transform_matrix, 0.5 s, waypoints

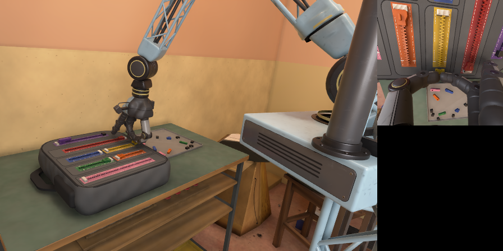R 575 395 820, 9 4 -100, 93 36 10, 0, tips 0 -12 158, 30 106 172, 0 8 160, -30 95 176. Base. Camera -307 629 1184, 85 -44 -30, -43 -90 9
matrix: -0.358 0.929 0.091 0.575 0.934 0.356 0.038 0.395 0.003 0.099 -0.995 0.820; gripper: 0.000; thumb: 0.000 -0.012 0.158; index: 0.030 0.106 0.172; middle: 0.000 0.008 0.160; ring: -0.030 0.095 0.176
base: 0.000 0.000 0.000

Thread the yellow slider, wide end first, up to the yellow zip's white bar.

matrix: -0.360 0.928 0.093 0.568 0.933 0.358 0.039 0.412 0.004 0.101 -0.995 0.815; thumb: 0.000 -0.006 0.155; index: 0.030 0.108 0.171; middle: 0.000 -0.001 0.155
